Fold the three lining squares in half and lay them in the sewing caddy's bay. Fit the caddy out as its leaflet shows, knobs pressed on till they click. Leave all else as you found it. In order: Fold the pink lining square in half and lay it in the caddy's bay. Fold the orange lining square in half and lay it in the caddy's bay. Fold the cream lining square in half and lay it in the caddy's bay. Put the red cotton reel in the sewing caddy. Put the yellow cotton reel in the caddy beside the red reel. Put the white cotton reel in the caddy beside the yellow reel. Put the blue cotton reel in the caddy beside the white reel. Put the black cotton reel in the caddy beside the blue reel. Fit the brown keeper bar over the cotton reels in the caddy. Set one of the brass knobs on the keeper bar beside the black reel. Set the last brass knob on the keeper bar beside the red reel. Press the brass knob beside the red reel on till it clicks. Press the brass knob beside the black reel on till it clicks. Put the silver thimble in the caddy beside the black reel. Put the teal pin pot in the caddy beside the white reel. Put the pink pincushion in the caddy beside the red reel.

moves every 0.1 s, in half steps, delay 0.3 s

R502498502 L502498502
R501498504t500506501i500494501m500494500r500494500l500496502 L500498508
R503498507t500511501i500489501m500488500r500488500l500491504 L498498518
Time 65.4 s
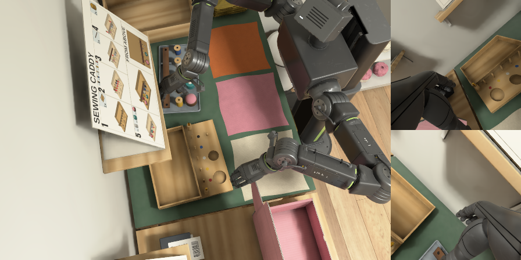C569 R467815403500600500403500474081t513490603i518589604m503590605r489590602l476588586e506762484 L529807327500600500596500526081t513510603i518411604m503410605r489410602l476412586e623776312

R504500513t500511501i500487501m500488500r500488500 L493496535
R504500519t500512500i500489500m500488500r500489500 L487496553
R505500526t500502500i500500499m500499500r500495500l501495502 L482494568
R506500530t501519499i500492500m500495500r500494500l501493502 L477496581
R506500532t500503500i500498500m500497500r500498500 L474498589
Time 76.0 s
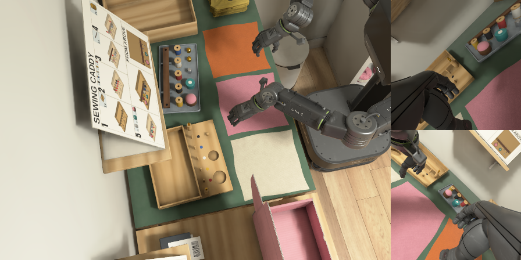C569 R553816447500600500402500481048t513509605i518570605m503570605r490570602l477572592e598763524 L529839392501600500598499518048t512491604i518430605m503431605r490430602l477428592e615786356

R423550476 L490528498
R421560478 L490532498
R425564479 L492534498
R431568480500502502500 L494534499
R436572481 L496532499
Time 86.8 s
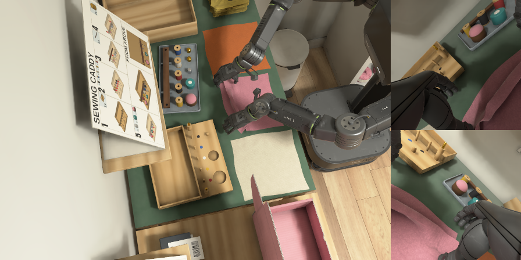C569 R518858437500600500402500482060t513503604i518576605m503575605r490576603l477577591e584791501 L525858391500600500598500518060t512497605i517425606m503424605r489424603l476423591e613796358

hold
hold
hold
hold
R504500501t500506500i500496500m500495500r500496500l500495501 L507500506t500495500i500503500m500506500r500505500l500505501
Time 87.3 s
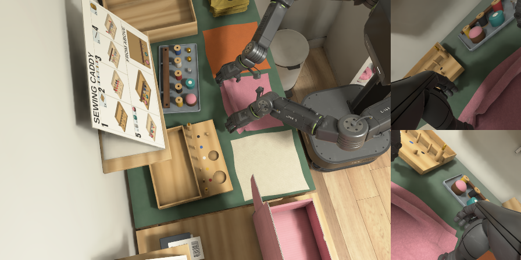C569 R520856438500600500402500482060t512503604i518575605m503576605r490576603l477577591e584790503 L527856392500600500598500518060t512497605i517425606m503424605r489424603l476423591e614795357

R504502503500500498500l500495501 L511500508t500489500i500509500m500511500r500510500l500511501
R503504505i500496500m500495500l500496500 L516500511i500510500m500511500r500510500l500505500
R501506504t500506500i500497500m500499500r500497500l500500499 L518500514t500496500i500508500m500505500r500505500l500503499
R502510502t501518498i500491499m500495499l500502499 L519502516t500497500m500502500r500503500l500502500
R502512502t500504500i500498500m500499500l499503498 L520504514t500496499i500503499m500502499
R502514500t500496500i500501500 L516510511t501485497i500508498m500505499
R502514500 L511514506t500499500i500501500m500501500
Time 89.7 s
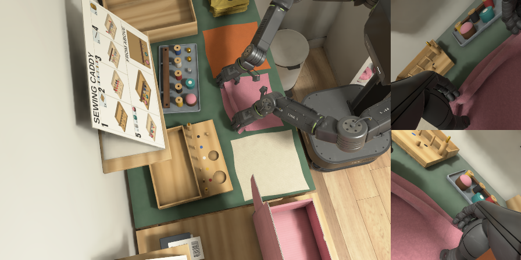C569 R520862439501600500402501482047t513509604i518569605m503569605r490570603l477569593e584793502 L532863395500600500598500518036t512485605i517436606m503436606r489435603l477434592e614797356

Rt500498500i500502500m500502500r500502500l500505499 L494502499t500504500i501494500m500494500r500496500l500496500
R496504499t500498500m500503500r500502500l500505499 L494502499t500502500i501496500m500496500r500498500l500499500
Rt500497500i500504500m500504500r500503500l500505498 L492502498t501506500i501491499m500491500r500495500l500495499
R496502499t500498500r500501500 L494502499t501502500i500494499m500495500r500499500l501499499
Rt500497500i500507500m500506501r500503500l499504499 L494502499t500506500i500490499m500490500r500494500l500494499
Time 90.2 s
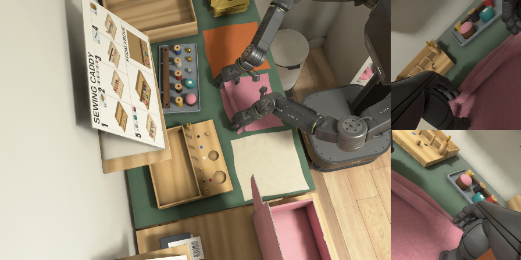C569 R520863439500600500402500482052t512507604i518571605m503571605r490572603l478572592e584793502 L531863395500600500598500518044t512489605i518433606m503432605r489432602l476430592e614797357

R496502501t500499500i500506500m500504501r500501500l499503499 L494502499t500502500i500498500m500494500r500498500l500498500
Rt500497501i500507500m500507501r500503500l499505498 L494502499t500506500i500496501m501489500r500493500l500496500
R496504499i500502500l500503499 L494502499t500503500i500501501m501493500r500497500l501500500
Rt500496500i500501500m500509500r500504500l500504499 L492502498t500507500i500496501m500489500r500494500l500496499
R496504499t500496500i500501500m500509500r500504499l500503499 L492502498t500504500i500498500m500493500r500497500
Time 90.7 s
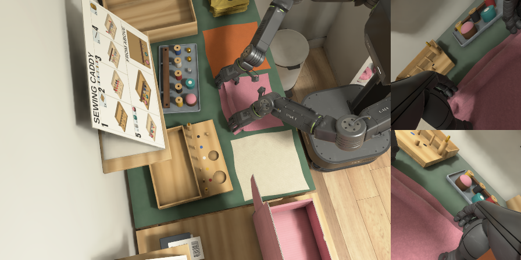C569 R519863438500600500402500482060t512504604i518578605m503575605r489575603l477576591e584794501 L530863395500600500598500518057t513494605i518424605m503425605r489426602l477425591e613798358

R496502499m500510500l500502499 L492504498t500506500i500492500m500492500r500494500l500494497
R496502499t500497500i500503500m500509500r500503500l500503499 L494504501t500504500i500491499m499500500
R498504500i500502500m500507500 L494502501500500500500t500505500i500488498m500500501r500494500l500495498
R498504500t500497500i500503500m500506500r500503500l500503498 L494502499t500504500i500490498l499495497
R498502500l500502499 L494502499t500506499i500490497m500498501r500495500l499494497
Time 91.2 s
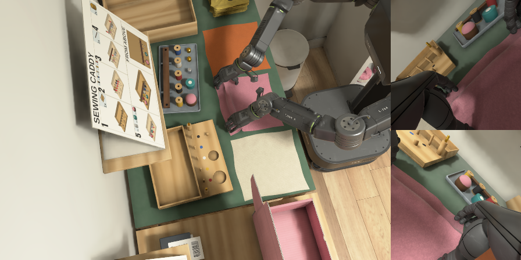C569 R518863438500600500402500482071t512498605i518580605m503584605r489580602l477580590e584794500 L528863395500600500598500518073t512502605i518420606m504413605r489418602l477420590e613798359

R496502499t500497500i500503500m500506500r500503500l500503499 L494502499i500499500m500497500r500497500
Rm500504500l500501500 L492502498t500504499i500501500m500492500r500496500l500495497
R496504499l500501500 Lm500491499
Rm500501500 L496502499m500491500
Rm500500499 L498502500
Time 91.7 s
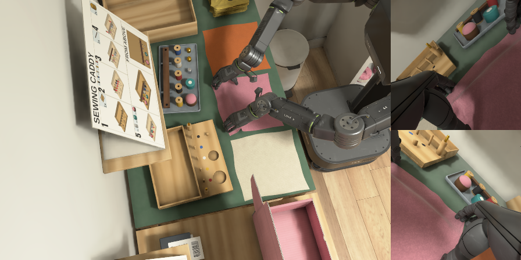C569 R517863438500600500402500482080t512494605i518585605m503589605r489585602l477584588e584795499 L526863394499600500598501518081t512509604i518411604m503415605r489412602l477416588e612799360

Rm500499500 Li500497499m500497500
Rt501507502i500497501r500496500l500498501 Ll499497498
Rt501516502i500492501m500495501 Lm500499500
Rt501523502i500489502m500493501 Lm499500500
Rt501521502i500489502 Lm500501500
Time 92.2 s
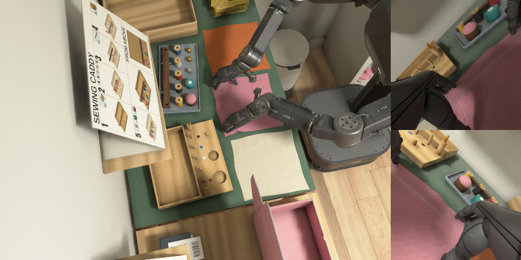C569 R516863438500600500402500482079t512494605i518584606m503588605r489584602l477583588e584795499 L526863394499600500598501518081t512511603i518412605m503407605r489410602l477415587e612799361

Rt501513500i500493500r500498500l500499501
Rt501504500i500497500m500499500 Lm500502500
Rt500498499i500501499m500501500r500498500
Rt500496499r500498500l500499501 Lm500503500
Rt500495499i500503499r500498500
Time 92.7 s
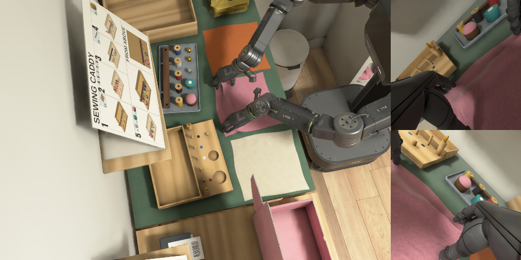C569 R517863438501600500402501482056t512509607i518575607m503581606r489580602l477580590e584795499 L526863394500600500598500518081t512511603i518411604m503407605r489410602l477415587e612799361

Rt500494499m500501500r500497500l500497501 Lm500504501
R502500502i500502499 L502496500
R502494502500498500500m500501500r500498500 L502490500m500504501
R502484502 L502482500500498498500m500504501
R504474501498496500500t501500500i500499500m500499500r500499500l499502500 L504472501500496498500t500499500i500501500m500503500r500501500l499502501
R506468501t501518499i500490501m500494500r500499500 L506466501500496500500t500494501i500507501m500506500r500507500l500505503
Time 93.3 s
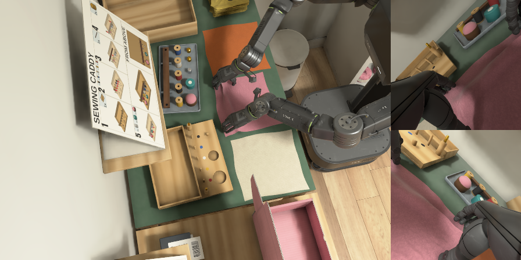C569 R516863438500600500402500482063t512504605i518578606m503581605r489576602l477575592e584795499 L526863394500600500598500518081t512511603i518411604m503409605r489410602l477415587e612799361

R508470502500496500500t500499499i500498500m500497500r500501500l500503499 L508468502500496500500t500491501i500512501m500510500r500512500
R506478501t500502500i500498500m500498500r500499500l500501500 Lt500492501m500510500r500512500l500505502
Rt500491499i500504499m500498500r500501500l500501500 Lt500494501m500505500r500505500
Lt500495500i500499499m500503500r500503500
Lt500495501
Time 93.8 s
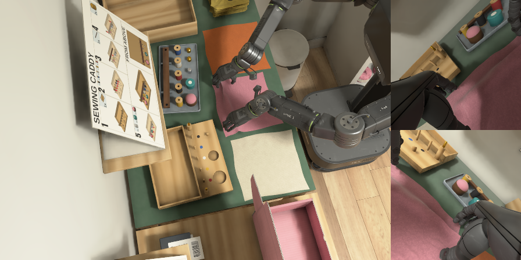C569 R517858438500600500402500479053t513510605i518573606m503578605r489576602l477577591e584792501 L526858394500600500598500521070t512504604i517422607m503419605r489419602l477420590e612796360

Lt501478499i500509500m500506499
R504498501 L504498501t500499500i500499500m500501500
R508498500 L510498502t501485499i500508500m500505500
R515496497500498500500 L516496501500498500500t500510499i500496499m500498500
R524494495 L524494503m500498500
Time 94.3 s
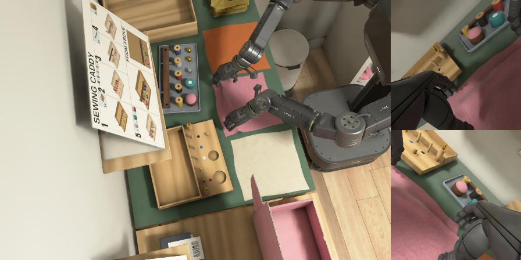C569 R517857438500600500402500479060t513503604i518576605m503576605r489576602l477577591e584791501 L526857394501600500598499521050t513489605i517428606m504426605r489424602l477423591e612796360

R530492494500496500500 L532492502500496500500
R534492493500496500500 L538494506500496502500i500498500
R536494493500494500500 L540494506500494500500
R536496493500494500500 L538496506500494500500
R533500497500494500500 L536498505500494500500
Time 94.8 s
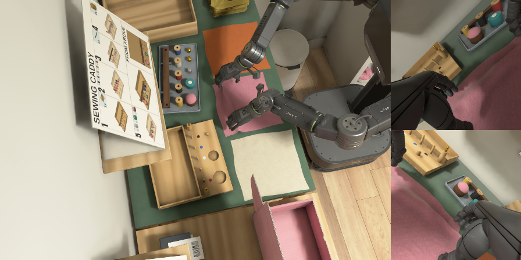C569 R520856437500600500403500477060t513503604i518576605m503576605r489576602l477577591e584790503 L530856395500600500597500522059t513496604i518425605m504425605r489424602l477423591e614794356

R531506498 L534506505
R527512499 L529512506
R520520500 L524520505
R516524501 L520524504e498506502
R512524500 L514524503
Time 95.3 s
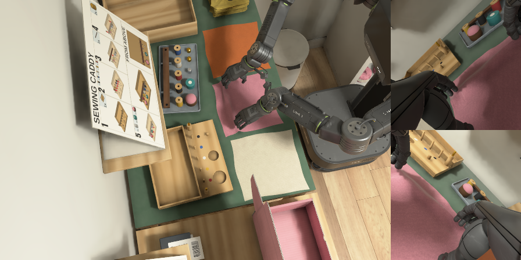C569 R527857436500600500403500474060t513503604i518576605m503576605r489576602l477577591e585789506 L537856396500600500597500526060t513497604i518424605m504424605r489424602l477423591e616794353

R510518502 L510518502
R506510501
hold
hold
hold
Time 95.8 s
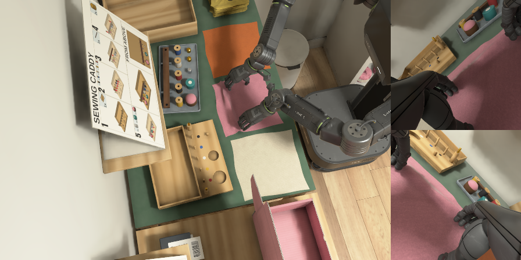C569 R530861436500600500404500474060t513503604i518576605m503576605r489576602l477577591e584790506 L540861396500600500597500526060t513497604i518424605m504424605r489424602l477423591e617795352

L502500500
R502502500 L502502500
L502504500
R502504500 L502504500
R502504500 L502504500
R502506500
R504506501 L502502502
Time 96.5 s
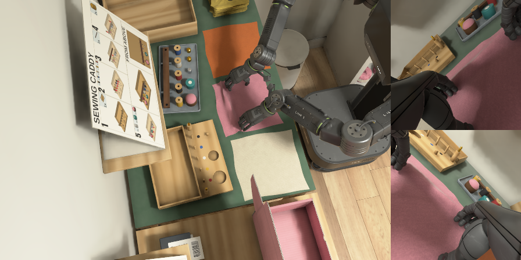C569 R530862436500600500404500474060t513503604i518576605m503576605r489576602l477577591e584791506 L540862396500600500597500526060t513497604i518424605m504424605r489424602l477423591e617795352

R504506501 L502502502
L502504500
R502506500 L502504500
Rt500503500i500499500r500497500l500498501 L502506500t500497500i500501500r500503500l500503501
R502504500t500508500i500496500m500498500r500494500l500495501 Lt500492500i500504500m500502500r500506500l500506501
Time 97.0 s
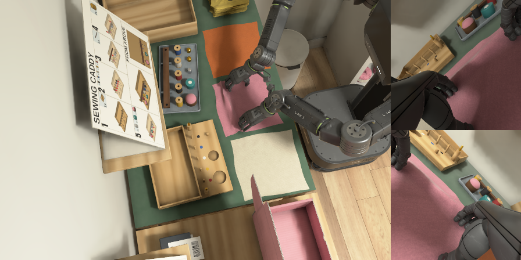C569 R530863436500600500404500474060t513503604i518576605m503576605r489576602l477577591e584791506 L540863396500600500597500526060t513497604i518424605m503424605r489424602l477423591e616796353

Rt500504500m500496500r500497500l500497501 Lt500496500m500504500r500503500l500503501
Rt500505500m500498500r500495500l500496500 Lt500495500m500502500r500504500l500504500
Rt500509500i500496500m500496500r500496500l500497500 Lt500490500i500504500m500504500r500503500
R502506500t501514499i500493500m500495500 L502504500t501485499i500506500m500505500l500503500
Rm500494500r500497500l500498500 Li500506500r500502500
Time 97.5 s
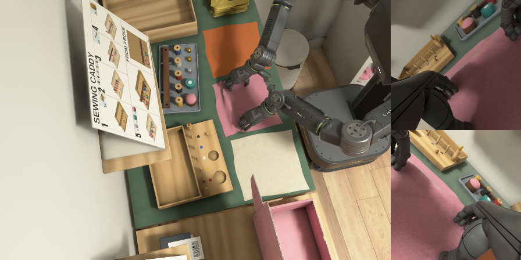C569 R530863436500600500404500474055t513507604i518573605m503576605r490572602l477573592e584792505 L540863396499600500597501526056t513494604i518427605m503424605r489428602l477427592e616796353

R502504502t501511499i500494500m500494500r500497500l500497500 Lt501488499i500506500m500506500r500503500l500503500
Rt500507499i500494500m500494500r500495500l500496500 Lt500491499i500508500m500506500r500505500l500505500
Rt500503500m500494500r500495500l500495499 Lt500496500m500506500r500506500l500505500
R504504501t500503500i500494500m500495500r500496500 Lt500497500i500507500m500506500r500505500l500504500
Rt500500501m500496500r500496500l500497500 L504502501t499510501i500502500m500503500r500498500l500498500
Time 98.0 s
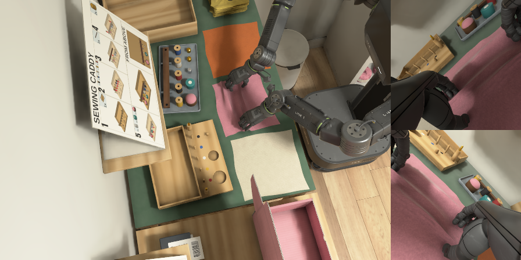C569 R529863436500600500404500474036t513520603i518568605m503571605r490567602l477568592e584792506 L540863396499600500597501526037t514480603i517431605m503429605r489433602l477432592e616796353

Rt500503500i500493500m500496500l500497500 Lt499508501i500499500m500502501r500499500l500499500
Rt500502500r500497500l500497500 L504504501i500504500m500501501
Rt500505499i500491499m500497500r500497500l500497500 Lt500501501m500503501r500502500l500502500
Rm500497500r500497500l500497500 Li500505500m500504500r500502500
Rt500501500i500494499r500497500 Lt500497500i500501500m500501500r500504500l500504500
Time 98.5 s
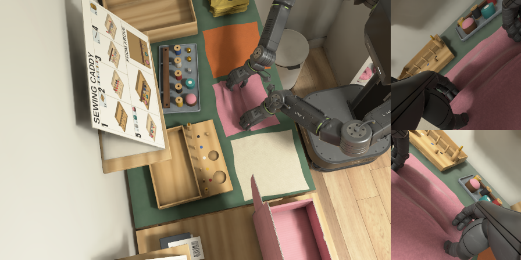C569 R529863436499600500404499474028t513523604i518565606m503564605r490560602l477562592e584792506 L540863396499600500597501526037t513483604i518433605m503435605r489435602l477434592e616796353

Rt500499501l500497500 Lt501492498i500503499m500503499r500504500l500504500
Rt499497501i500498500r500498500 Lt501487497i500505499m500504499r500504500l500504500
R504506501
L502502500
Rt500496500i500499500r500501500l500501500 Lt500496500i500505500m500503500r500502500l500502500
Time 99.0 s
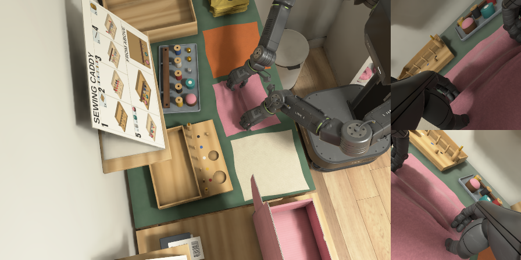C569 R529863436500600500404500474022t513526603i518560605m503561605r490556602l477558592e584792506 L540863396500600500597500526030t513480604i518437605m503436605r489440602l477439592e616796353

R504504503t500495501i500498501m500497501r500503500l500503500 L502504500i500505500m500503500r500502500
Rt500501500i500499500m500500501r500501500l500501500 Lt500498500i500505499m500503500r500503500l500502500
Rt500507499i500497500m500499500r500499500 Lt500497499i500506499m500503500r500503500l500503500
Rt501512497i500494498m500497499l500498500 L504504501t500499500r500503500
Rt501510497r500498500 Lt500498500m500502500
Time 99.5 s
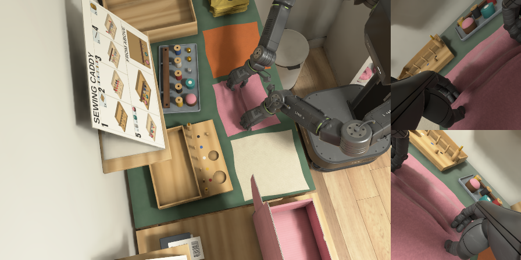C569 R529863436499600500404499474024t513523604i518559605m503560605r490557602l477559592e584791506 L540863396499600500597501526016t514469602i518440605m503441604r489443602l477441592e616796353

Rl500498500 Lt500498500i500504500m500502500l500502500
R504504501r500499500 L504504501m500502500r500501500
Lt500498499i500504499m500503500r500502500l500502500
Ri500499500 Lt500498499i500505499l500502500
Rm500498500r500499500 Lr500502500
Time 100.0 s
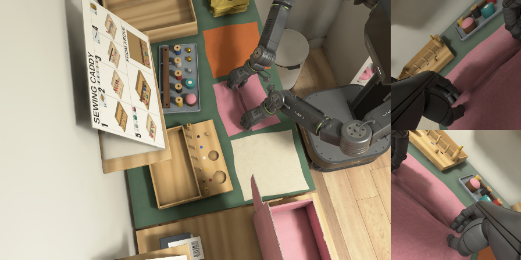C569 R529863436500600500404500474009t514534601i518554604m503558604r490555602l476557592e584792506 L540863396499600500597501526010t514466602i518444605m503444604r489446602l476445592e616796353

Lt500499500
Rt500501500i500499500l500499500 Lt500499500m500501500
R502498500500500500500 L502498500500500500500t499511503i500499501m500500501r500497500l500497500
Ri500498500 Lt499507503i500498501m500499501r500501500l500501500
Rt499501500m500498500r500499500 Lt500501501i500501500m500501500
Rt499502500l501499500 L502500500t501492498i500503499m500502500
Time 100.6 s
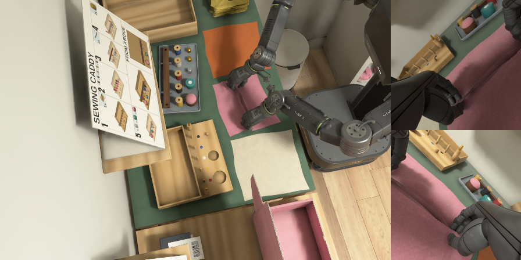C569 R529863436500600500404500474008t514535601i518554604m503557604r490554602l476555592e584792506 L540863396499600500597501526006t514465602i518447604m503447604r489448602l476447592e616796353

Lt501491497i500504499r500502500l501502500
Ri500498500m500499500r500499500l500499500 Lt500495499i500502500
Rt500502500m500499500l500498500 Lt499501500
Rr500498500 Lt499503501i500499500r500501500l500501500
Rt500501500m500499500 Lt499503501i500499500r500501500l500501500
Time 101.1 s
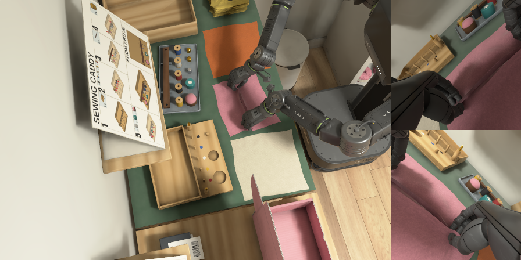C569 R529863436500600500404500474004t513537601i518552604m503555604r490553602l477554592e584791506 L540863396499600500597501526002t514463602i518450604m503448604r489451602l477449592e616796353

Rt500499501r500498500l500499500 Lt500503501
Rt500497501i500501500l500499500 Lt500503502i500499501r500501500l500501500
Rt500495502m500500501 Lt500503502i500498501m500500501
Ri500502501r500499500l500499500 Lt500503501
R502500500t499496502 Lt500502500i500499500r500501500l500501500
Lt500501500m500501500
Rt499493501r500504500l500504500 Lr500501500l500501500
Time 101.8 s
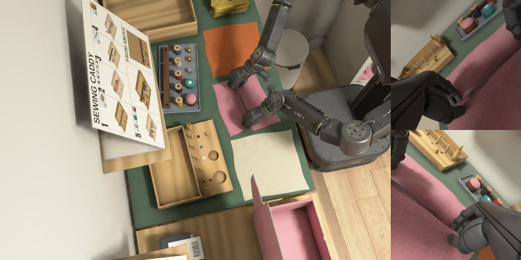C569 R529863436500600500404500474007t513533603i518552604m503554605r490550602l477552592e584791506 L540863396499600500597501526007t513468604i518448605m503448605r489452602l477450592e616796353

Rt500494501i500499501m500498501r500503500l500502500
R502502500r500502500l500502500 L502502500t500501500
Rt500495500m500497500 Lt500502500r500497500l500497500
R502504500t500498500 L502504500t500504501i500501501m500500501r500495500l500495500
hold
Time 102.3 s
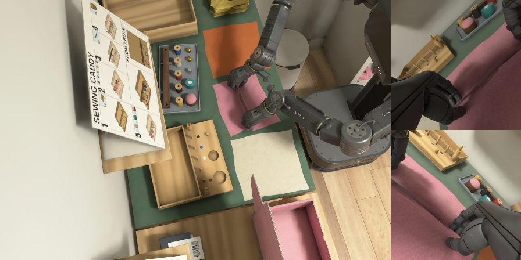C569 R529863436500600500404500474012t513527605i518552606m503553606r490552602l477554592e584791506 L540863396499600500597501526008t513469604i518448605m503449605r489453602l477451592e616796353

Rt500501500 Lt500504501
Ri500497500m500498500r500499500l500499500 L502504500t500501500i500501500m500501500r500501500l500502500
R502506500t500505500i500494500m500495500r500495500l500495500 Lt500495500i500506500m500505500r500505500l500506500
Ri500493499m500495500 Lt500495500
R504506501t500505500i500495499m500495500r500495500l500495500 Li500507500m500506500r500505500l500506500
R504504501t500505500i500498499m500495500r500495500l500495500 Lt500496500i500502499m500506500r500505500l500506500
